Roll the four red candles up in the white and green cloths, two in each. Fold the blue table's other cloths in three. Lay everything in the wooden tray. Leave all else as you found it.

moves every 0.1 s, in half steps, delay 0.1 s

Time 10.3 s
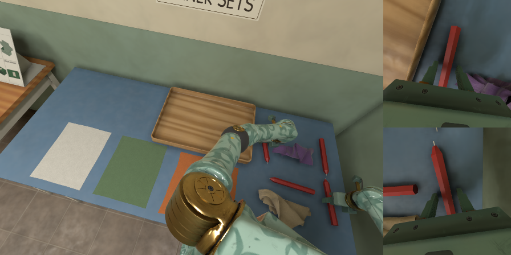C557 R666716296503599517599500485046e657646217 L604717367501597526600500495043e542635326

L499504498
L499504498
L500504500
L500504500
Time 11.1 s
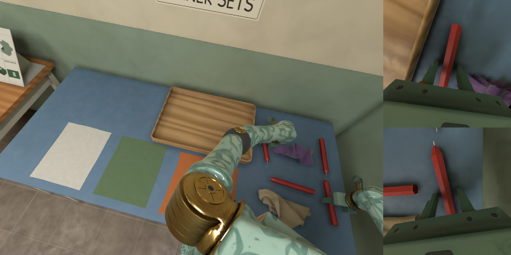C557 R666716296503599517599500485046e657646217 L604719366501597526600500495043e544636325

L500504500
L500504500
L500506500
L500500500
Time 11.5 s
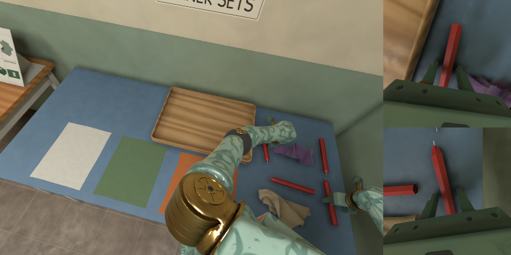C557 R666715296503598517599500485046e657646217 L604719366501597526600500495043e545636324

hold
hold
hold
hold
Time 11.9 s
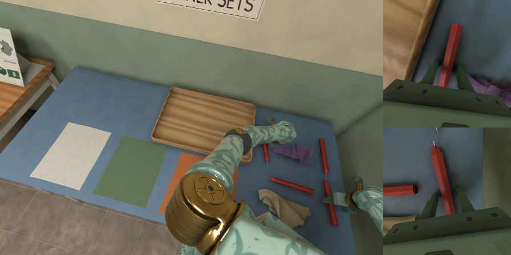C557 R666716296503599517599500485046e657646217 L604719366501597526600500495043e544636324

hold
L499498498
L499496498
hold
hold
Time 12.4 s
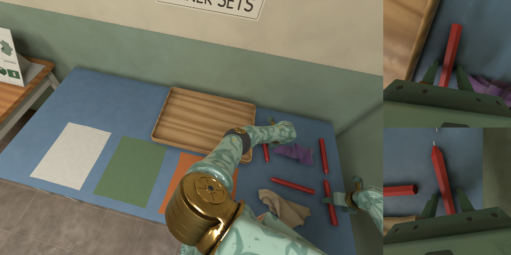C557 R666716296503599517599500485046e657646217 L604719366501597526600500495043e544636325

hold
L500498500
R500502500
R499504498
R499506498
hold
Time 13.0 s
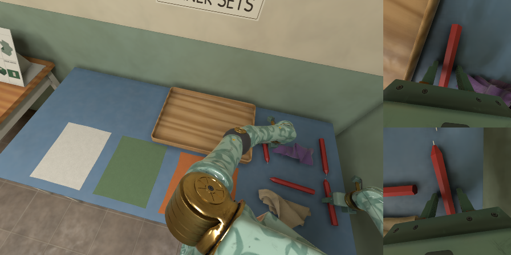C557 R666716296503598517599500485046e656646217 L604719366501597526600500495043e544636325

R500504500
R500506500
R500498500
hold
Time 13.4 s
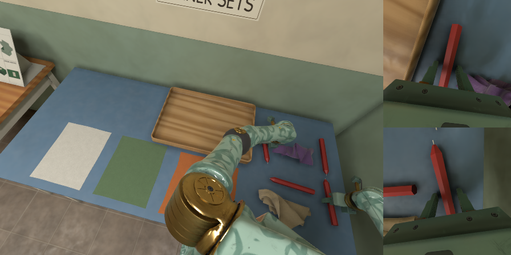C557 R666717296502598517599500485045e656646217 L604719366501597526600500495043e544636325

hold
R499500498
hold
hold
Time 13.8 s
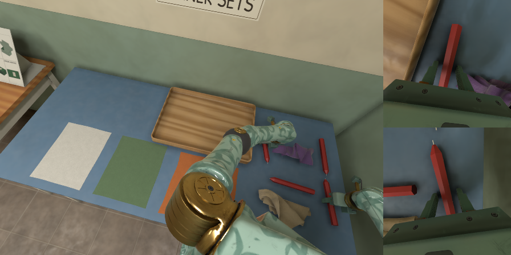C557 R666717296503599517599500485046e656646217 L604719366501597526600500495043e544636325

R500498500
R500496500
hold
hold
R499498498
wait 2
R500500500500500500496 L500498500500500500496
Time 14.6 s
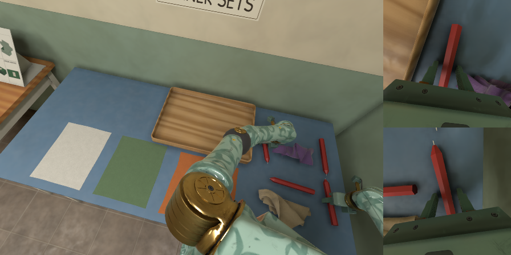C557 R666716296503598517599500485046e656646217 L604719366501597526600500495043e544636325

hold
R498498501500500500496 L499498498500500500496
L499500498
R499498498500500500496 L500500500500500500496
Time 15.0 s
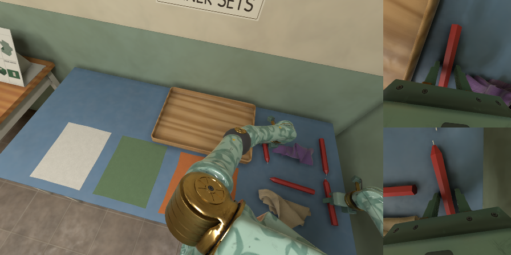C557 R666716296503599517599500485037e656646217 L604719366501597526600500495036e544636325

hold
R500500500500500500496 L500498500500500500496
R500500500
R500498500500500500496 L497500500500500500496
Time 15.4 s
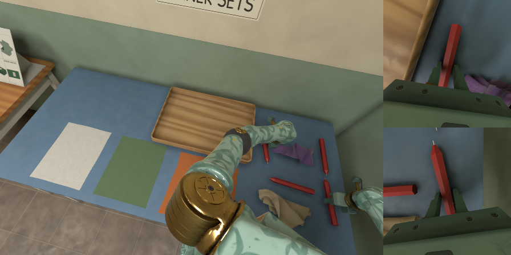C557 R666716296503599517599500485029e656646217 L604719366501597526600500495028e544636324

hold
R499498498500500500496 L499500498500500500496
hold
L499500498500500500496
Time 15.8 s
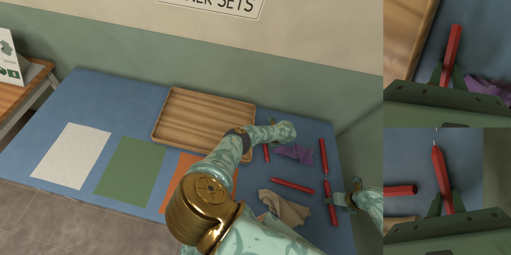C557 R666716296503599517599500485024e656646217 L604719367501597526600500495024e544636325

hold
R500500500500500500496
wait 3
R500484500 L500484500500500500505
R500468500 L500468500
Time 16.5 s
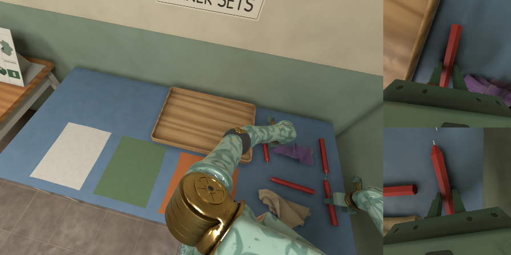C557 R666715296503599517599500485024e657646217 L604718366501597526600500495024e543635325

R500448500 L500448500
R498438501 L498438497
R496434501 L495432494
R490434503500500500500 L492434489
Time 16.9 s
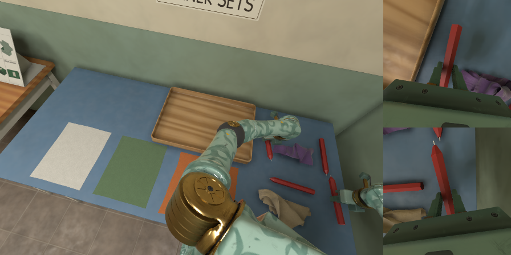C557 R665703296503599517599500485024e660642215 L604706366502597526600500495024e537632330

R479436505 L486438478
R470440507 L481440471
R470452507500500500500 L483452473e471480519
R476466505 L486466478
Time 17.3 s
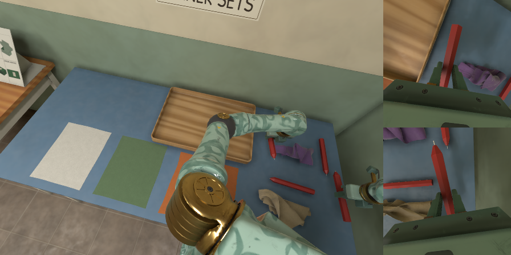C557 R660691297503599517599500485024e663638216 L601693361502596526600499495024e530629335

R487482502 L492482486
hold
hold
hold
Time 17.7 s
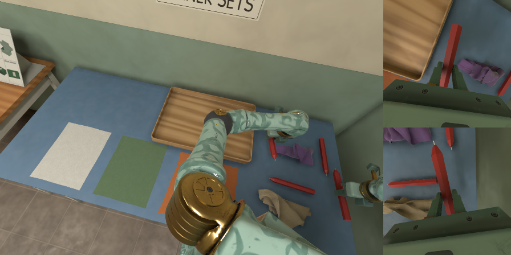C557 R659689298503599517599500485024e663638217 L600691360501597526600500496024e528627336

hold
B498504507
B494512518
B489520530
B484528542
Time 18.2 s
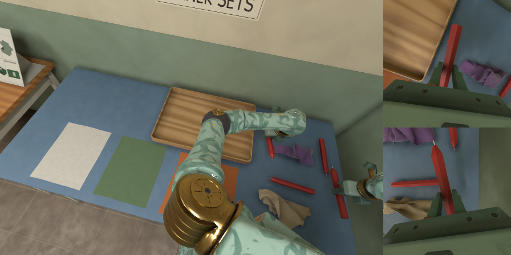C557 R653689302502599517599500488024e658638223 L592691362500597526600500499024e518627336

B480534551
B478538558
B476540562
B475541564
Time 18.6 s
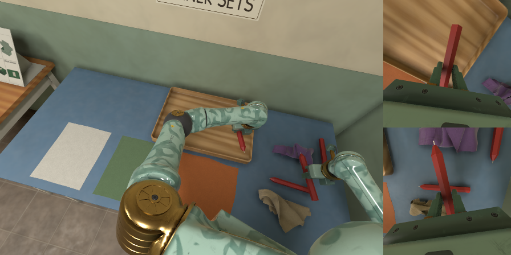C557 R621689320499599517600500504024e638638244 L552691369496597526599500515024e481627331

L499498498 B475540563
B477538559
B480534552
B484528543
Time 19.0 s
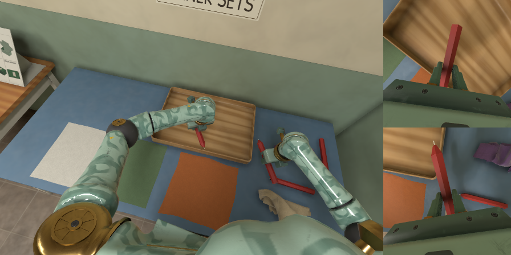C557 R586689332497599517598500520024e619638258 L510691370493597525595500531024e451628322

B488521533
B493513521
B498506508
B500504501
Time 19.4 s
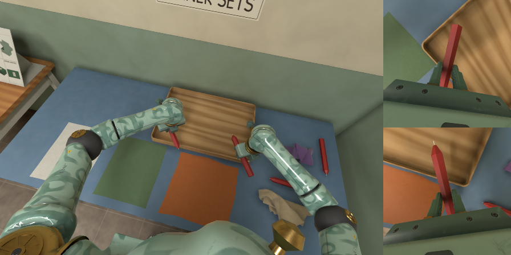C557 R563688337495599516595500530024e603638267 L483691366490597524591499541024e429628313

B500508499
B500514499
B501520500
B501525500
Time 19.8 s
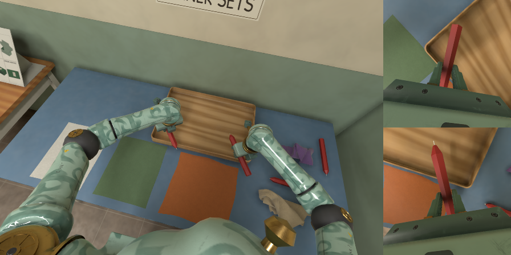C557 R559689338495599516595500530024e598638268 L480691367490597524592500540024e424627315

B501531500
B501536499
B501540500
B501544500
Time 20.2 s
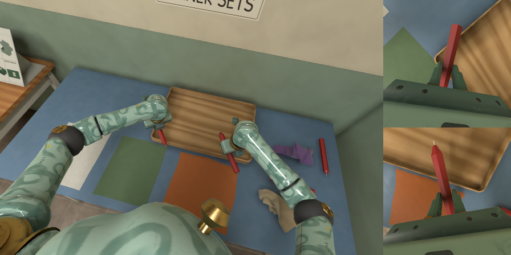C557 R546689341495599516595500530024e583638272 L466691371490597524592500540024e410627318

B501548500
B501552499
B501555500
B502558500
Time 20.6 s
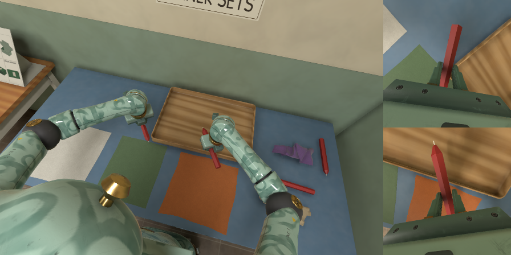C557 R525689346495599516595500530024e562638277 L446691376490597524592500540024e389627324

B502560500
B501562499
B501563499
B502563500
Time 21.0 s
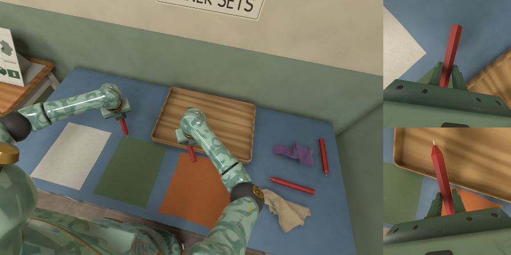C557 R500689353495599516595500530024e536638283 L420691382490597524592500540024e363627330

B502563500
B502563500
B501562499
B501561500
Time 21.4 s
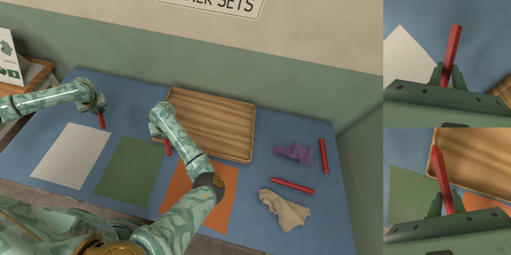C557 R474689359495599516595500530024e510638289 L394691389490597524592500540024e337627337

B501559500
B502557500
B502554499
B501550499
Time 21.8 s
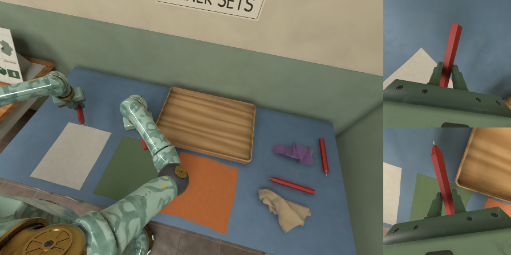C557 R449689365495599516595500530024e486638295 L369691395490597524592500540024e313627343

B501546500
B501542500
B501538500
B501533500
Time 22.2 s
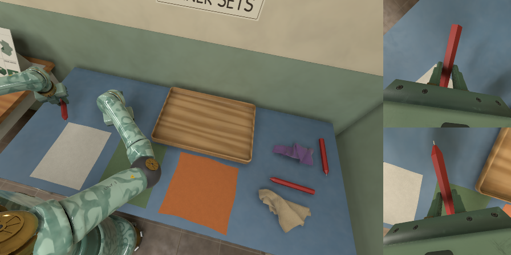C557 R430689370495599516596500530024e468638300 L351691400490597524592500540024e295627347

B501528500
B500523500
B500518500
B500512500
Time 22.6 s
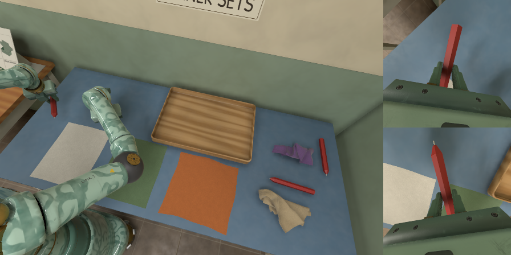C557 R419689373495599516595500530024e458638302 L339691403490597524592500540024e285628350

B500506500
hold
hold
hold
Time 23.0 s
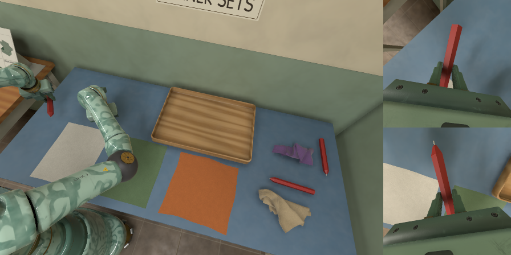C557 R417689373495599516595500530024e457638303 L337691403490597524592500540024e283627350

hold
hold
hold
R500496500e504504502 L500496497e497504502
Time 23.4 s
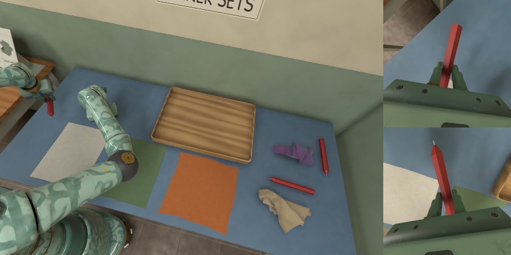C557 R417689373495599516595500530024e457638303 L337691403490597524592500540024e283627350

Re506508505 Le494508505
Re509512506 Le493512508
R500496500e510516507 Le492514509
Re512518509 Le491518512
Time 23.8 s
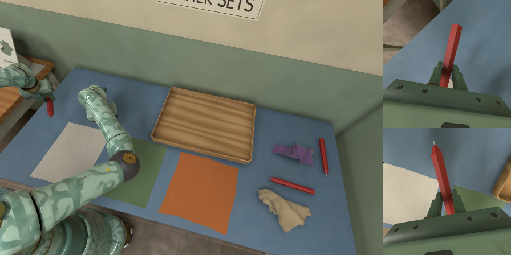C557 R417688373495599516596500530024e458640304 L337691403490597524592500540024e282630352

Re514520512 Le489522513
R500496500e515522514 Le491522514
Re513524515 L499496498e489524515
Re513522515 L499496498e490524517
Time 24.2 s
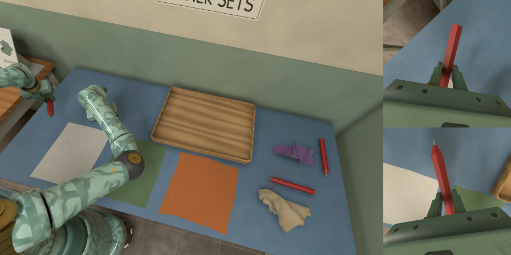C557 R417688373495599516595500530024e460644306 L337691403490597524592500540024e280634354

R500498500e515522517 Le492522516
Re515520517 L499500498e493520518
Re513518515 Le493520515
R500498500e512516513 Le495518514
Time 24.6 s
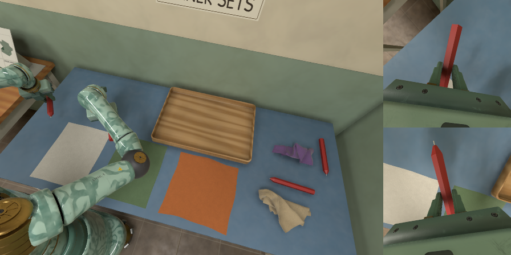C557 R417688373495599516595500530024e464650310 L337691403490597524592500540024e278640358

Re509514513 Le497514512
R500500500e508512511 L500500497e497512512
Re506508508 Le499510508
L499502498
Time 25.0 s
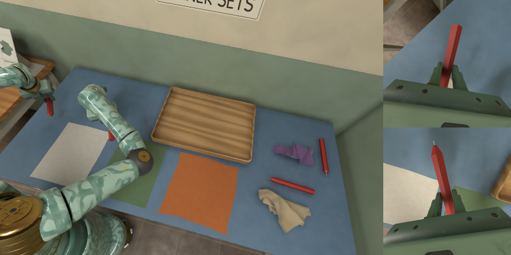C557 R417689373495599516596500530024e466652312 L337691403490597524592500540024e277643360

hold
R499500498
hold
hold
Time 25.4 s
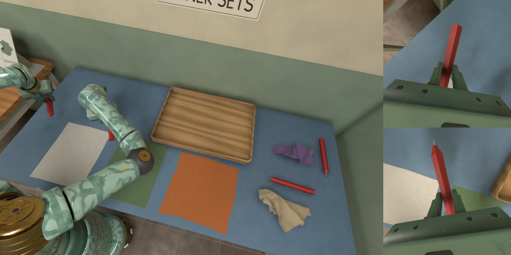C557 R417688373495599516595500530024e466652312 L337691403490597524592500540024e277643360

hold
R503500498501496502500 L506498498500508500500
R506500498501492502500 L512498496500516500500
R510500497500490500500 L519498496500526500500
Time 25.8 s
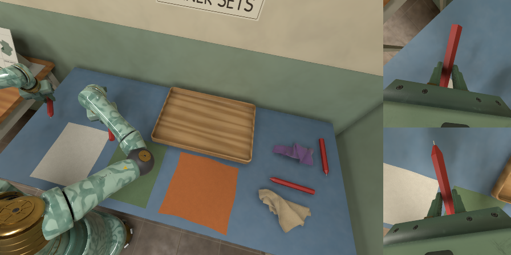C557 R418689373494599516595500532024e466652312 L338691403491597524593500536024e277643360

R513502498500486500500 L524500495500534500500
R514502499500484500500 L526500495501536502500
R513502498500484500500 L526500495501536502500
R513502498500484500500 L528500494502536499500
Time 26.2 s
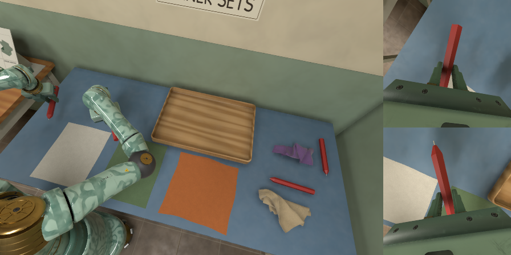C557 R420689373493598516591500541024e468653310 L343692402496597526599500513024e279645360

R513502498502484499500 L527500493502536499500
R512502496502484499500 L525500494500536500500
R512502496500484500500 L526500495500536500500
R510502497500484500500 L528502494500536500500
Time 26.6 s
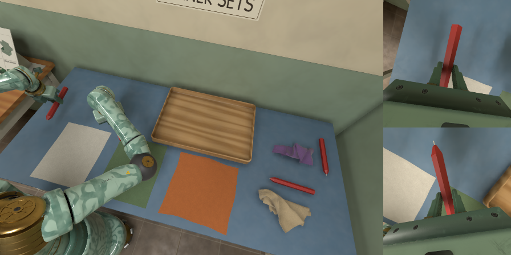C557 R423690373491598515585500552024e469654308 L349692401504597525599500485024e281647360

R512504499500486500500 L528502494500536500500
R510504497500486500500 L528502494500536500500
R510502497500484500500 L525502494503536500500
R510502497500484500500 L525504494503536500500
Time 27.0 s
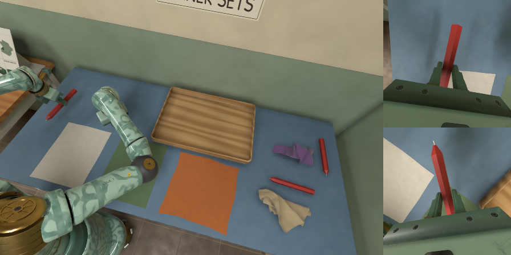C557 R425691372489598514579500562024e470655307 L355693400511597523591500459024e283649360

R509504496500484500500 L528504494500536500500
R509504496500484500500 L528504494500536500500
R509504496500484500500 L528502494500536500500
R509504496500484500500e502510496 L525504494500536500500
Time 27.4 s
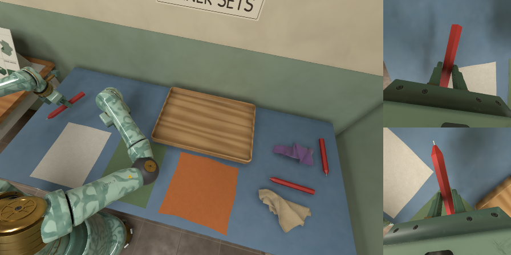C557 R427692372488598513572500570024e470655305 L360694399516597520579500439024e286650360

R509504496500484500500e500512497 L525504494502536499500
R510504497500484500500 L528504494502538499500
R510502497500484500500 L528502494500536500500
R506504495500484500500 L527504493501536502500
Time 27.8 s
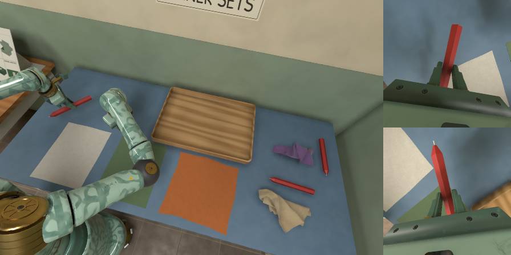C557 R429693371486598511563500578024e471657304 L366695398521597515559500419024e290652360

R506504495500484500500 L527506493503536500500
R506504495500484500500 L528508494502536499500
R506504495500484500500 L529508496500536500500
R505504496500482500500 L529510496500536500500
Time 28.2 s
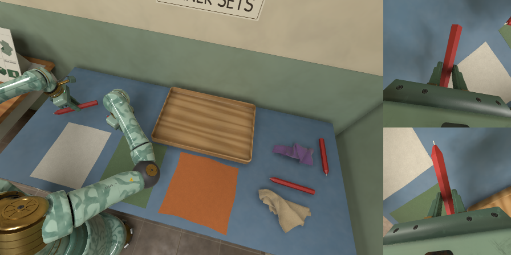C557 R431694371485598509551500586024e471658303 L373697396525597508532500405024e297653360

R505504496500482500500 L529514496502536499500
R505506496500482500500 L529518496503536500500
R505506494500484500500 L529522496501536502500
R505506494500484500500 L526526495500536500500
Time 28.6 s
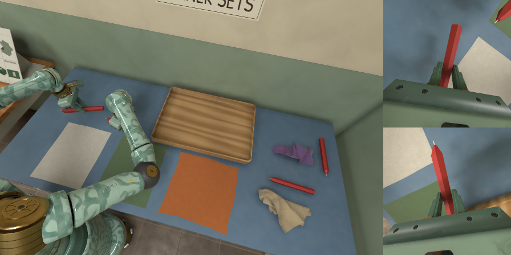C557 R432695370484598507539500592024e471658303 L379701396526597501505500400024e304654359

R506508495500484500500 L524530495502536499500
R508510494500484500500 L518540497503530500500
R507512492500486500500 L515550497501522502500
R507514492500490500500 L510552497500514500500
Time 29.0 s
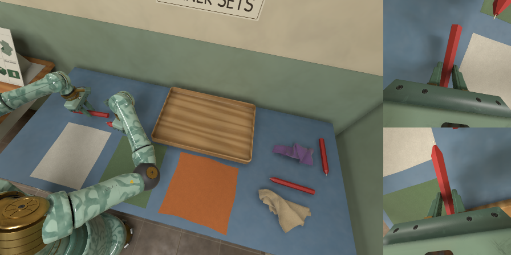C557 R434697369483598505528500596024e471660302 L384709395525597495481500402024e311657357

R505512494500494500500 L506548498502508499500
L502530499
hold
hold
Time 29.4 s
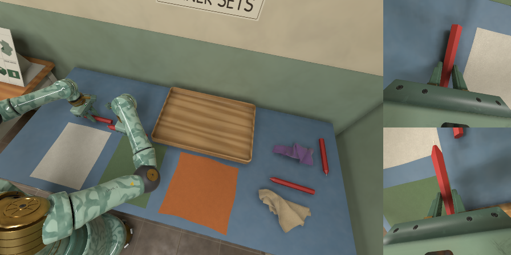C557 R435699368483598504524500597024e471661301 L385717395525597494475500403024e314659355

hold
R500500500
L499500498
L499502498
L499504498
